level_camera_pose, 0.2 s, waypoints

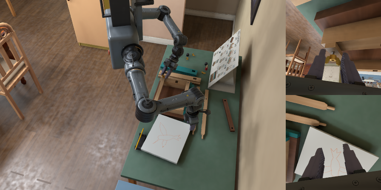R 261 1292 876, 5 100 4, 18 3 -98, 42. L 132 1353 1369, -46 77 -44, 69 -1 -73, 34. Base. Camera 1464, -2 75 66, 100 2 0
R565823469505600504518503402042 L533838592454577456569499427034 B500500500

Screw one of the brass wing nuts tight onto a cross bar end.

L533837592454577457569500427000
